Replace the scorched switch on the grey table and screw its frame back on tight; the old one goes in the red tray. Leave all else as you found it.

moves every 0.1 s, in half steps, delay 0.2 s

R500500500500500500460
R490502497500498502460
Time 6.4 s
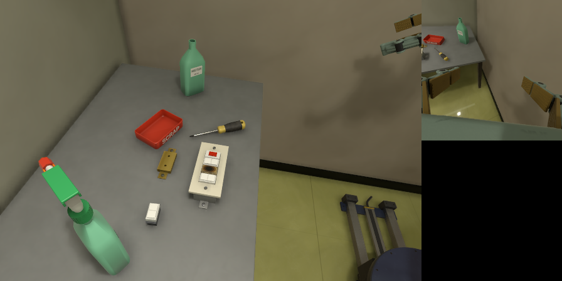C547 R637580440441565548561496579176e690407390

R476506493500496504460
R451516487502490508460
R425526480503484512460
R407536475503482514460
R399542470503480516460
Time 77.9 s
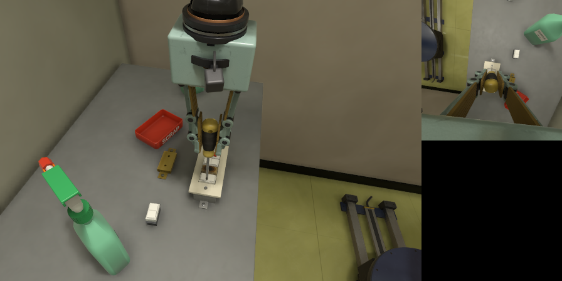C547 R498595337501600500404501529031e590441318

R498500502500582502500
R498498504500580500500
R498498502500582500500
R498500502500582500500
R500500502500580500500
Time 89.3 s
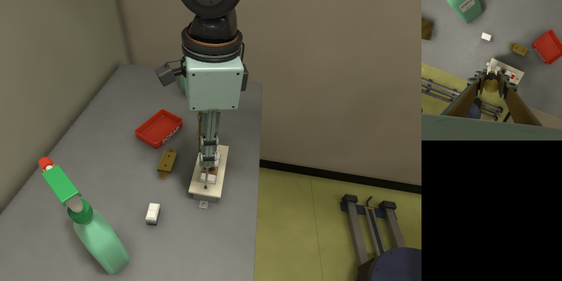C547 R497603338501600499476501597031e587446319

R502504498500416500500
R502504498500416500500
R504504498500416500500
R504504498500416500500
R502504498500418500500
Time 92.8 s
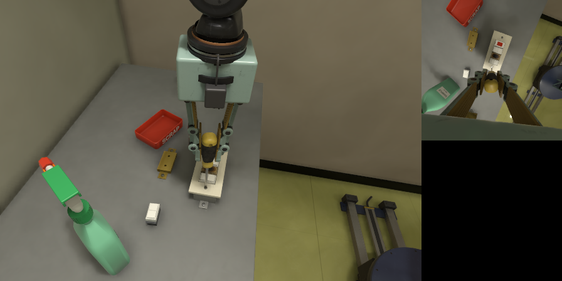C547 R498603339499600500600501501031e588444320

R502486498500552500500
R502492498500568500500
R502494500500576500500
R502492500500576500500
R502492498500576498500
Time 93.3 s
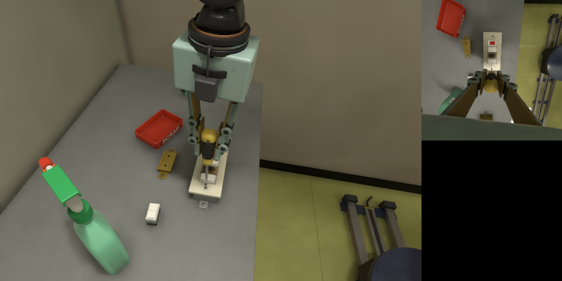C547 R498600339499600500591501458031e590442320

R502492496500578498500
R502492496500578500500
R502492496500578500500
R502492498500578500500
R500494498500576500500
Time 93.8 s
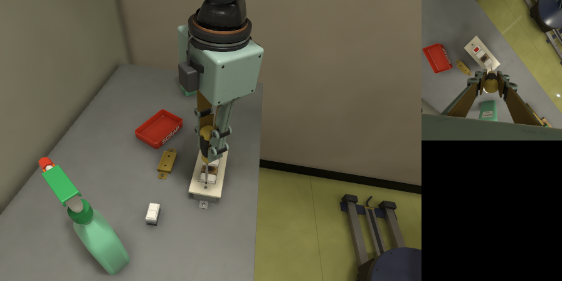C547 R499598339499600501540501408031e591441319

R500494496500576500500
R500492496500578500500
R500494496500578500500
R498492498500578500500
R498494498500578500500
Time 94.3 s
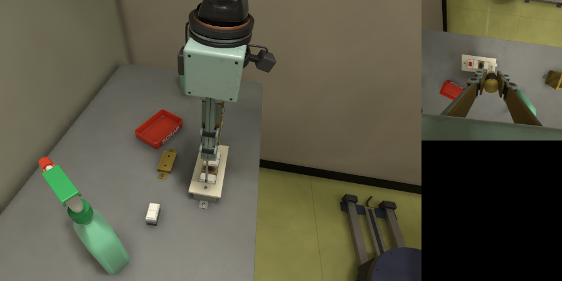C547 R499596338500600501468501405031e591440318

R498496498500578500500
R498498498500578500500
R496500498500580500500
R496500498500580500500
R496500498500578500500
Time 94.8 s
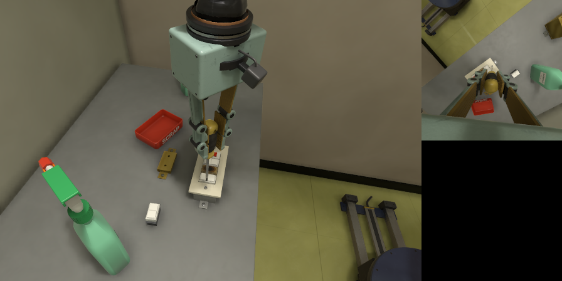C547 R499595337501600501412501453031e591440317

R498498500500578502500
R498500502500580502500
R498498502500580500500
R496500500500578500500
R496500500500578500500
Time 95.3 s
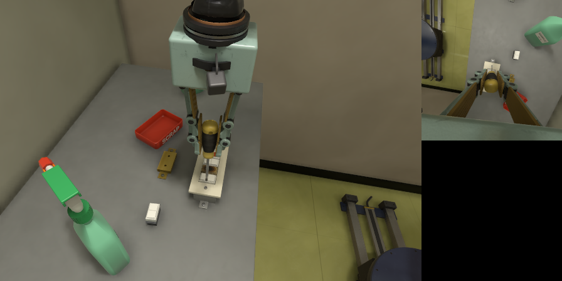C547 R498595337501600500403500526031e590441318

R498500502500580502500
R498500504500580500500
R498498502500580500500
R498500502500580500500
R500500502500576500500
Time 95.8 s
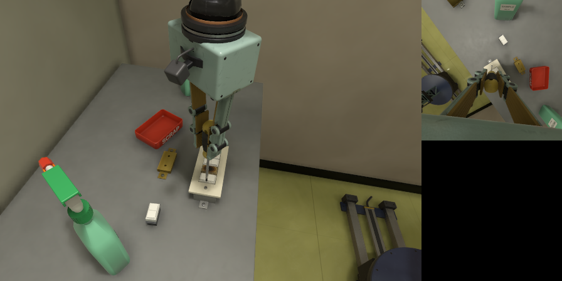C547 R497595338501600500447501585031e590442318

R500500504500562502500
R500498502500546500500
R500498502500524500500
hold
R500500500
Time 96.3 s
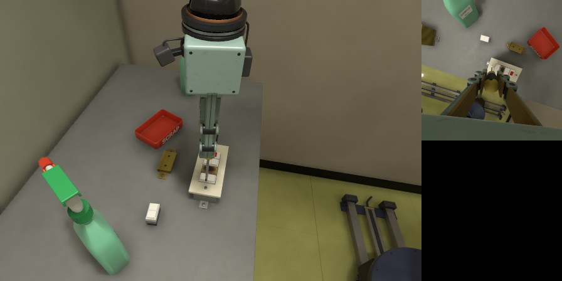C547 R497595338500600499502501600031e590441319

R500500500500500500500
R500502500
R500510500
R500520498
R500530498
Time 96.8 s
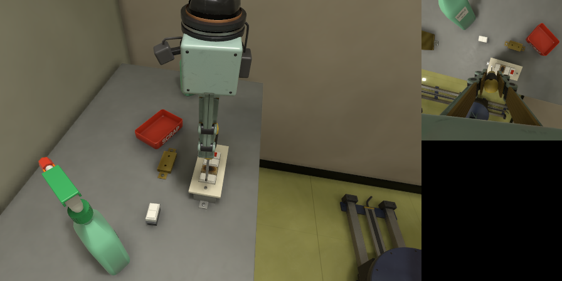C547 R497596338500600499503501600031e590442319

R500532500
R500526500
R500516500500496500500
R500508498500480500500
R500506498500460500500
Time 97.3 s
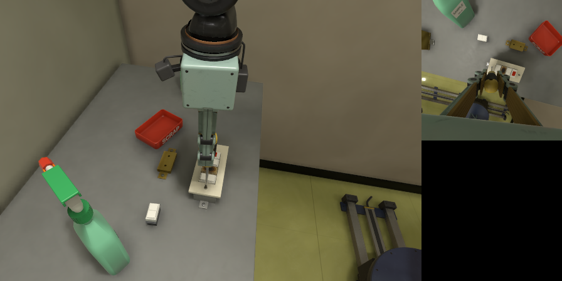C547 R497603338501600499502501600031e587446319

R502504498500440500500
R502504498500428500500
R500504496498422500500
R502504496498420500500
R502504496500420500500
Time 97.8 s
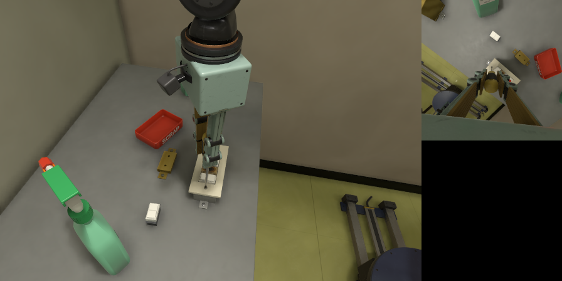C547 R497603338501600500448501585031e587446319

R504504496500420500500
R502504498500420500500
R502504500498420500500
R502504500498420498500
R502504498500420498500
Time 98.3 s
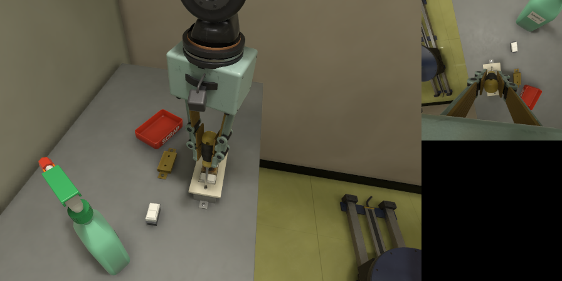C547 R498603337500600501404500527031e588445318

R504504498500420500500
R504504500500422500500
R502504502498422498500
R502504502500422498500
R504504500500422500500
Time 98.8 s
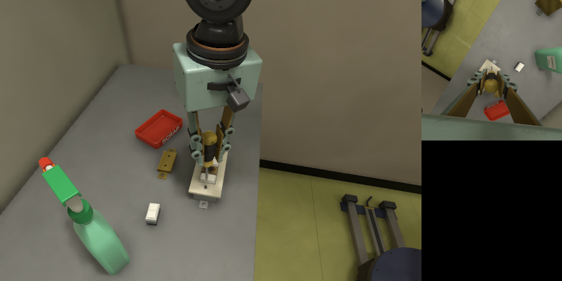C547 R498603337500600501411501455031e588444318

R504504502500422500500
R502504502500422498500
R502504502500422498500
R502504502502424498500
R500504504500424498500
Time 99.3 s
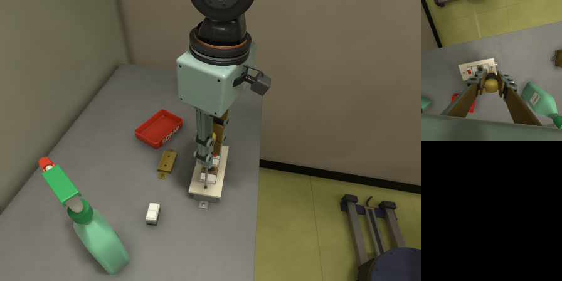C547 R499603338499600501465501406031e589443318

R500504504500424498500
R500504504500422498500
R502504502502424500500
R500504502502424500500
R498504504502424498500
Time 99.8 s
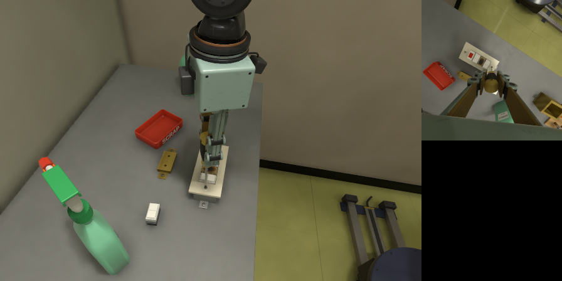C547 R499603339498600500536501407031e589443319

R498504504500424498500
R500504504500424500500
R500504502502424500500
R496504502502424500500
R496504502502426500500
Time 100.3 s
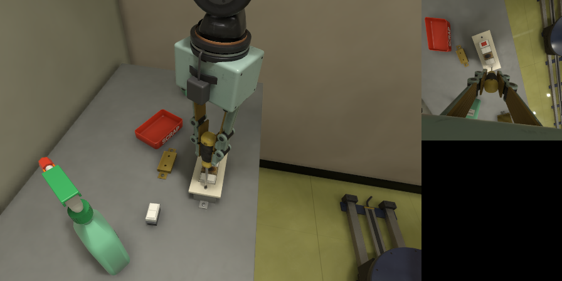C547 R498603339499600499589501454031e589444320

R498504502500440500500
R500504502500458500500
R500504500502478500500
R500504500502492500500
hold
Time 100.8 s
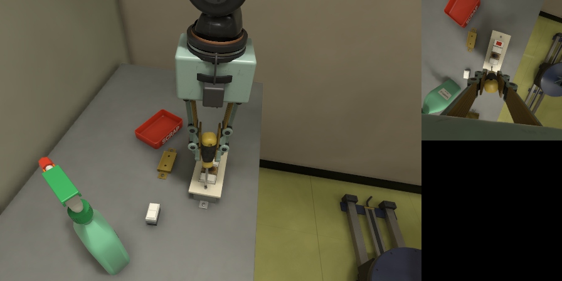C547 R498603339499600499600501501031e588444320

hold
R500500502
R500494502500504500500
R500488502500514500500
R502484502500530500500
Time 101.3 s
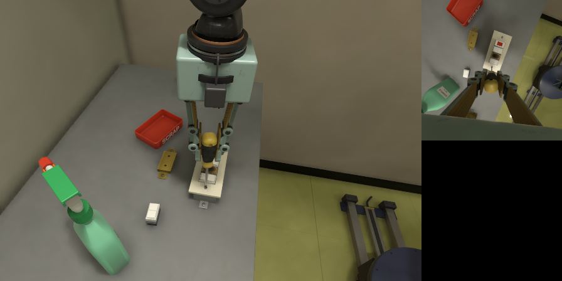C547 R498603339499600499600501501031e588444320

R502486500500552500500
R502492498500568500500
R502492498500574500500
R502492498500576500500
R504492498500578500500
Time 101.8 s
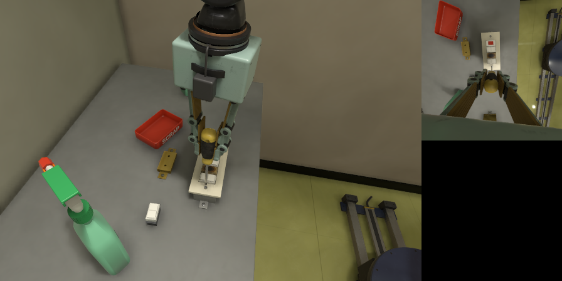C547 R498600339499600500588501452031e590442320

R502492498500578500500
R502492498500576498500
R500492498500576498500
R500494496500578500500
R502494496500578500500
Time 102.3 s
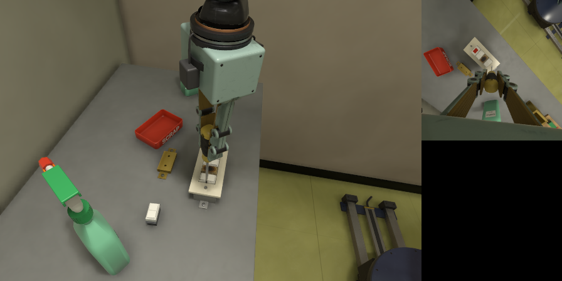C547 R499598339499600501533501406031e591441319

R500494496500576500500
R498494498500576500500
R500492498500578500500
R500492496500578500500
R498494496500578500500
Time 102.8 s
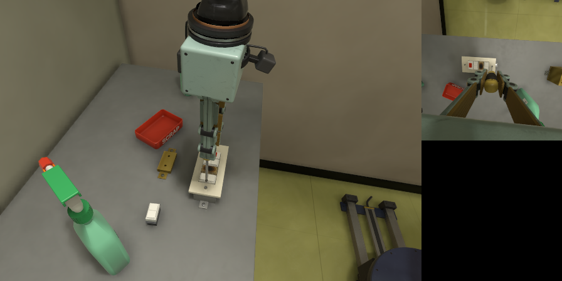C547 R499596338500600501461501408031e591440318

R498496498500578500500
R498498498500578500500
R498500498500578500500
R496500498500580500500
R496500500500580500500
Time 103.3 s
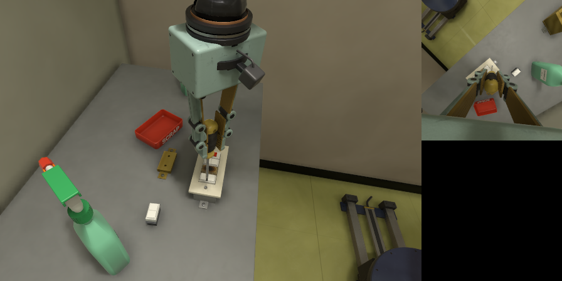C547 R498595337501600501409501458031e591440317

R496498500500580500500
R496500500500580502500
R498500500500580502500
R498498502500580502500
R498498502500580500500
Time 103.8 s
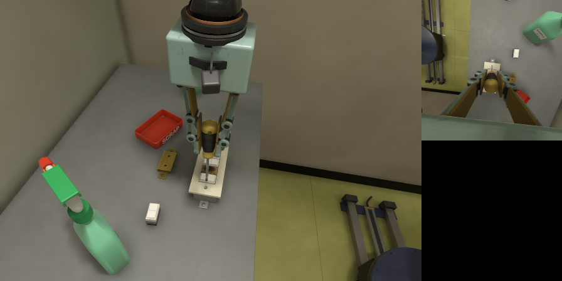C547 R498595337501600500405501532031e590441318

R498500502500578500500
R498502502500580500500
R498500502500580500500
R498498502500580500500
R498498504500578500500
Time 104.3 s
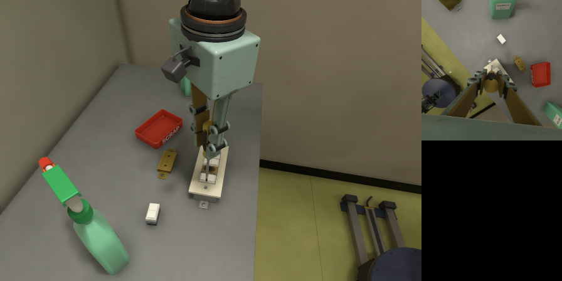C547 R497595338501600500454501589031e590442318

R500500504500562500500
R500500502500544500500
R500500500500524500500
hold
hold
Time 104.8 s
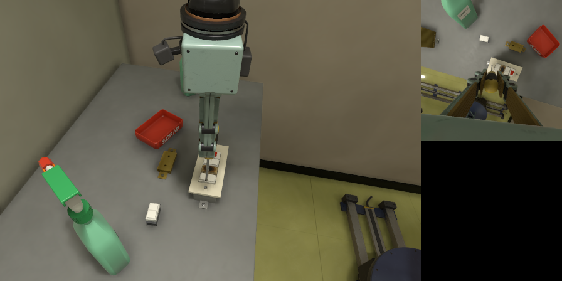C547 R497595338501600499503501600031e590442319

R500510500500500500500
R500522502
R498532502
R500532500
R500524500
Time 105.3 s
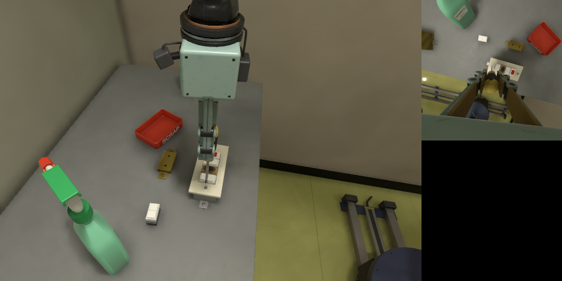C547 R497599338501600499503501600031e588444319

R500516500502496500500
R500508498502478500500
R500506498500458500500
R500504498500440500500
R502504498500426500500
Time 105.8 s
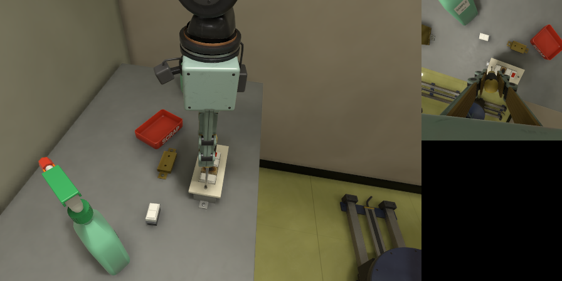C547 R497603338501600500487501599031e587446319

R502504496500420500500
R502504496502420500500
R502504498502420500500
R502504498500420500500
R504504500500420500500
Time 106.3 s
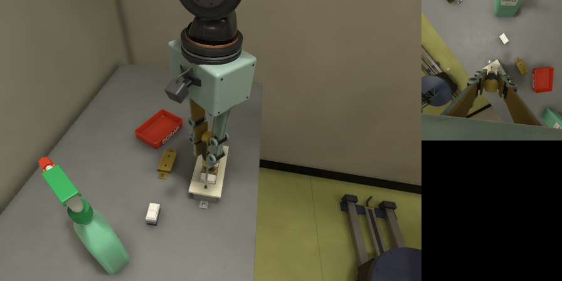C547 R497603337501600501424500566031e587446318

R502504498500420500500
R502504498502420500500
R502504500502420500500
R502504500502420500500
R504504502502420500500
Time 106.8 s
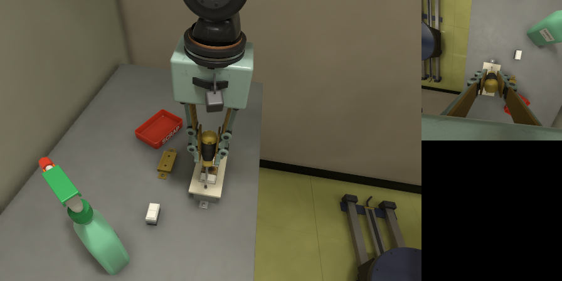C547 R498603337500600501400501497031e588445318

R502504502502422500500
R502504502502422500500
R502504502502422500500
R502504502502422500500
R502504502502422500500
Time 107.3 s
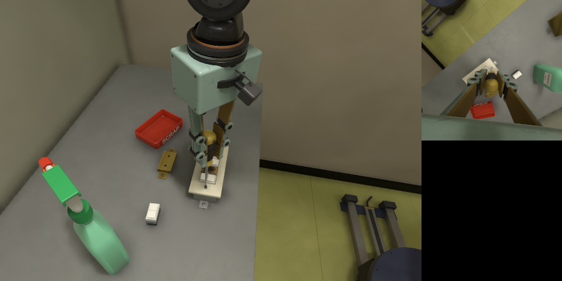C547 R499603338500600501428500430031e588444318

R502504502502422500500
R502504502502422502500
R500504504502424500500
R498504504502424500500
R498504504502424500500
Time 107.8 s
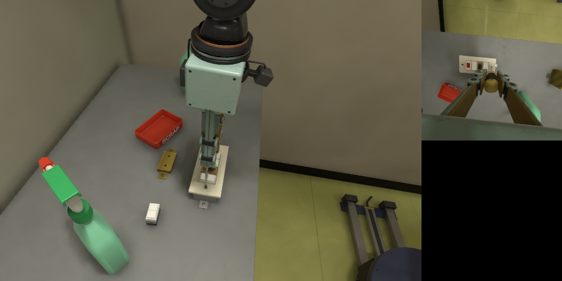C547 R499603338499600500493500400031e589443319

R500504502502422502500
R500504502502422502500
R498504502502422502500
R498504504500424500500
R498504504500422500500
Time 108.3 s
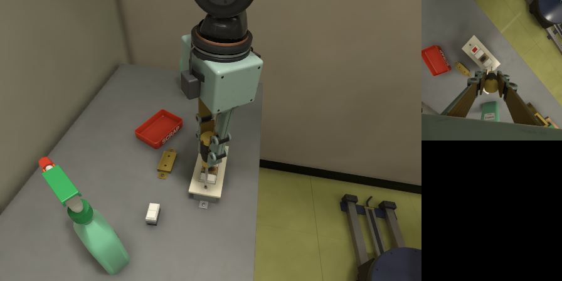C547 R499603339499600500561501421031e589443320

R498504502500422502500
R498504500502422502500
R498504500502426500500
R498504500500440500500
R498504500500456502500
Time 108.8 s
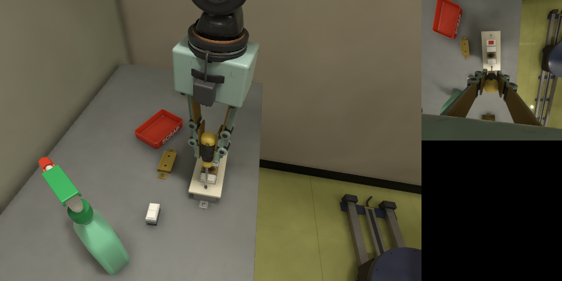C547 R498603339499600499598500480031e588444320

R500504500500476500500
R500504500
hold
hold
R500500500
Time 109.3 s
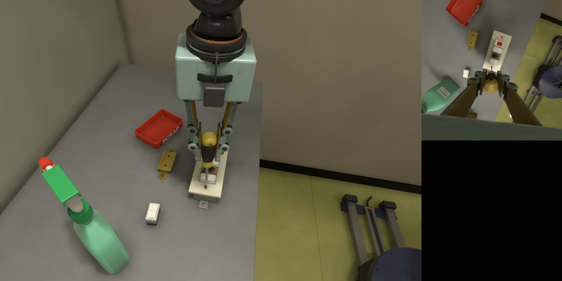C547 R498603339500600499600500501031e588445320

R500494500500502500500
R500488500500514500500
R502484500500532500500
R502488500500552500500
R504492500500568500500
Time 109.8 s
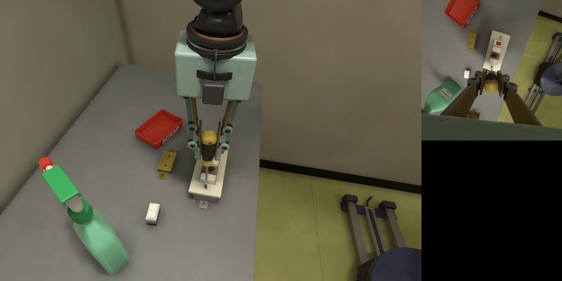C547 R498601339499600499599501489031e589443320

R502492500500576500500
R502492498500578500500
R502492498500578500500
R502492498500576500500
R502492498500576500500
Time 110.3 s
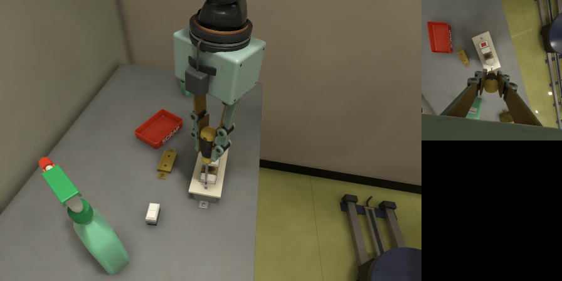C547 R499599339499600500569501428031e590441319

R502492496500576500500
R500494496500576500500
R500494496500576500500
R500494498500578500500
R500492498500578500500
